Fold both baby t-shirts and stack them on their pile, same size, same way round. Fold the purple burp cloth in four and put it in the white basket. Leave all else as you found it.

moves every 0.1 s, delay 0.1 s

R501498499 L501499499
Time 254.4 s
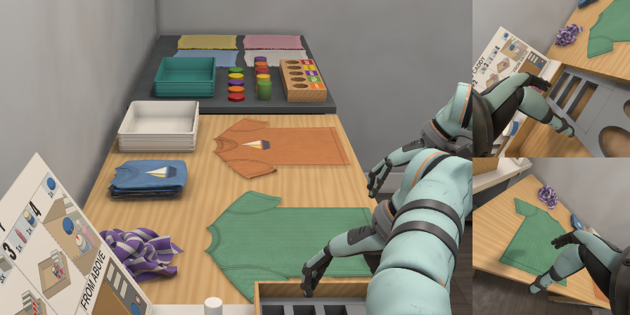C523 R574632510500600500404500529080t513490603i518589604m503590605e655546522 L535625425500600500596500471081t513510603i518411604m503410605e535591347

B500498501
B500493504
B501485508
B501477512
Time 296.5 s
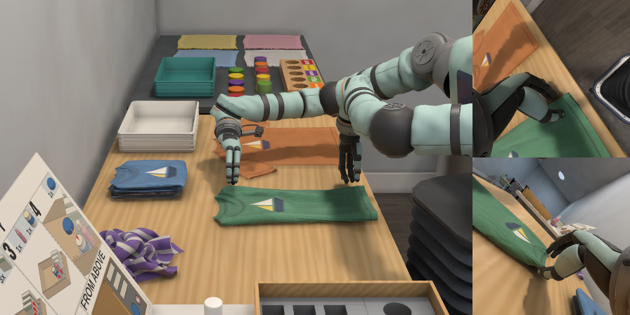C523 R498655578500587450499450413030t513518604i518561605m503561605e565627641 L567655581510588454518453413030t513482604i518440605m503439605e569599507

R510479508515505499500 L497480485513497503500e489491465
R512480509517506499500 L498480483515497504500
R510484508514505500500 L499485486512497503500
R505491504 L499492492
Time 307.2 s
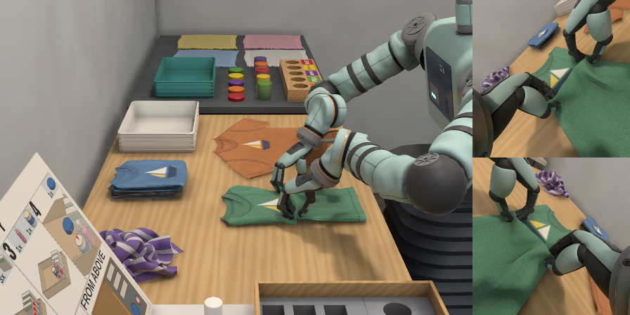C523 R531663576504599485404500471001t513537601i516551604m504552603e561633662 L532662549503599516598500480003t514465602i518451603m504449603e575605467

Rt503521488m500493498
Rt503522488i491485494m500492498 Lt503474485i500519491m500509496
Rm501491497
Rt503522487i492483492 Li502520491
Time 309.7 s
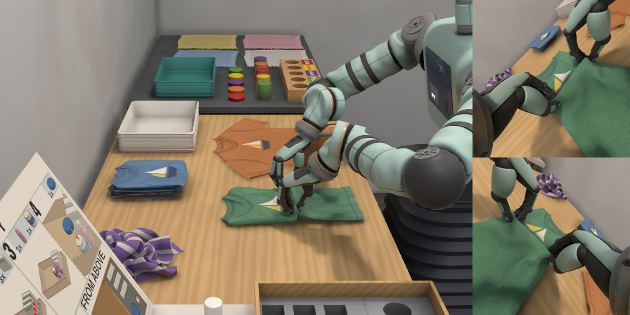C523 R529658576505599485404500471000t510541601i518549605m503550604e559631662 L531658549503599516598500480000t515466603i518452605m502453604e574602467

R488482500t507523486m501490495 L488482500
R486481501500500502500 L487481500500500502500
R486480501500500502500 L486480500
R486480501499500502500 L486480499500500502500
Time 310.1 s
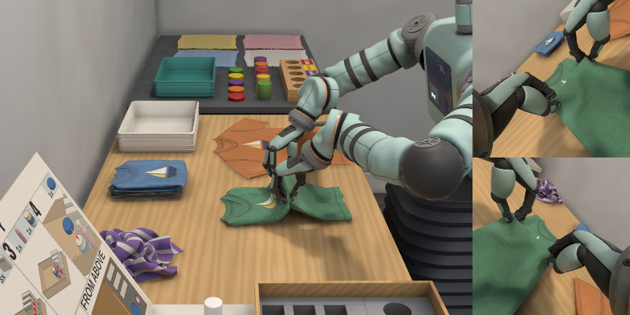C523 R525651576503599485404498471000t510541601i517549605m503550604e556627661 L526651549501599516598502480000t515465603i518452605m503453605e573598467

R486480501499500502500 L486480499500500502500
R487480501499500502500 L486480500500500502500
R487480501499500502500 L487481500500500502500
R487482500500500502500 L487482500501500502500
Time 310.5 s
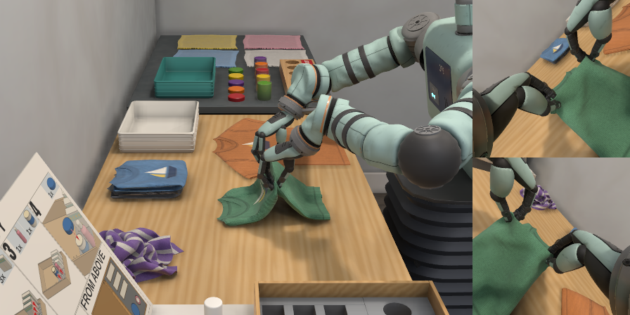C523 R518643576500599484404496471000t510541601i517549605m503550604e553622661 L519643548499599516598504480000t515465603i518452605m503453605e571593468

R487482500500500502500 L488482500501500502500
R488482500499500503500 L488482500500500503500
R488483501 L488483500500500503500
R488483501499500502500 L488483501501500502500
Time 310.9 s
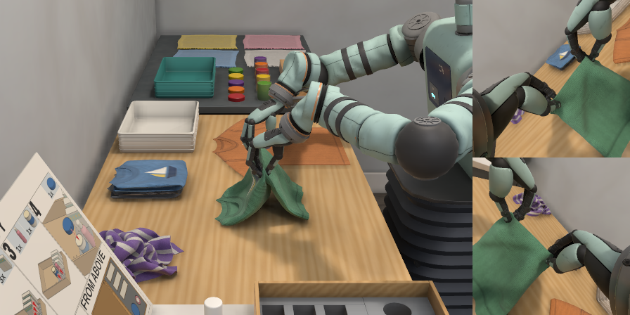C523 R512636576497599483405493471000t510541601i517549605m503550604e551618659 L513636548496599517598507480000t515465603i518452605m503453605e570590469

R488483501499500503500 L488483501500500502500
R488482501499500503500 L487482500500500503500e496492503
R488482501499500503500 L488483500500500503500
R488482500 L488483500500500503500
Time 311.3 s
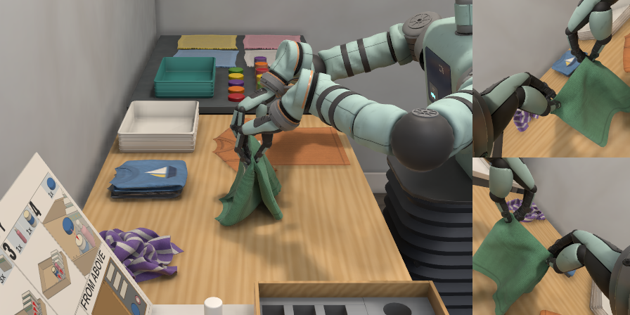C523 R506629576494598482405489471000t510541601i517549605m503550604e549614659 L507629548493598517597511480000t515465603i518452605m503453605e569587470

R489483500499501502500 L488482501501500503500
R490479502499501504500 L489479502501500504500
R491476504499500505500 L490475503501500505500
R491474505498501506500 L491473504501501505500
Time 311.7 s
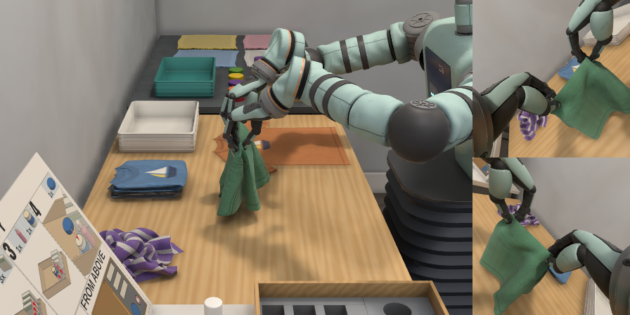C523 R500621576490598481405485472000t510541601i517549605m503550604e548609657 L501621548488598518597515480000t515465603i518452605m503453605e567585471

R491474505498501506500 L491474504501501505500
R491474505498501505500 L490474504501501506500
R492476504498501505500 L491476503501501506500m501512494
R495485503 L495485502
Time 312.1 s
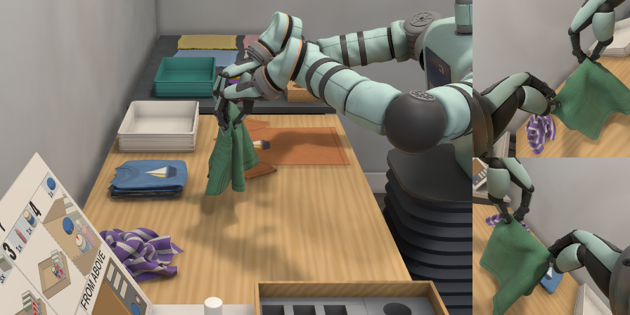C523 R495610577482596479406477474000t510541601i517549605m503550604e546604658 L496610550481596520595523479000t515465603i518452605m503453605e566582473

hold
L501498501
hold
R502498501
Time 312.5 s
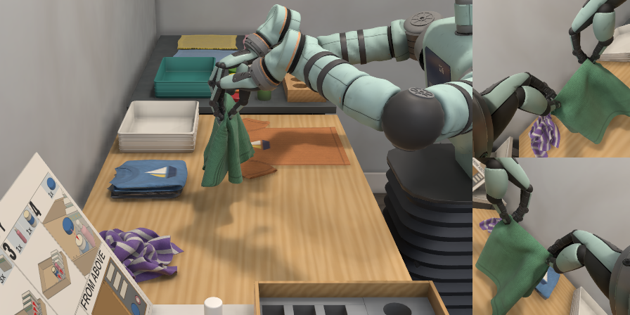C523 R494607578480595478407474474000t510541601i517549605m503550604e546603658 L494607550478595521594526479000t515465603i518452605m503453605e566581473

hold
hold
L501498502
hold
